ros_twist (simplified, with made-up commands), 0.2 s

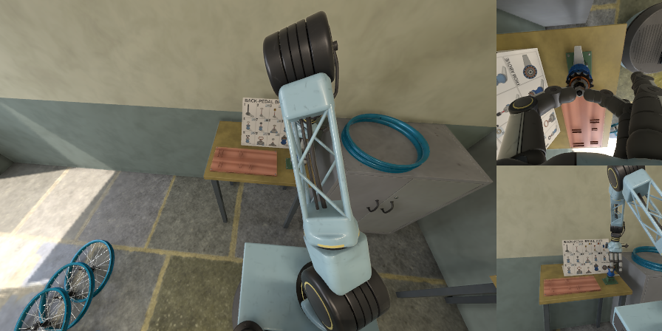R 714 -12 144, 1 1 -100, -99 14 0, 11, tips 0 -17 158, 30 99 175, 0 17 159, -30 95 176. Camera 14 209 867, 61 5 -79, 8 -100 0

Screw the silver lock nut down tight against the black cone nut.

twist: {linear: {x: 0.001, y: 0.002, z: -0.003}, angular: {x: 0.00, y: 0.00, z: 0.00}}
gripper: {position: 0.015}
thumb: {thumb_x: 0.000, thumb_y: -0.005, thumb_z: -0.001}
index: {index_x: 0.000, index_y: 0.000, index_z: 0.000}
middle: {middle_x: 0.000, middle_y: 0.007, middle_z: 0.000}
ring: {ring_x: 0.000, ring_y: 0.000, ring_z: 0.000}
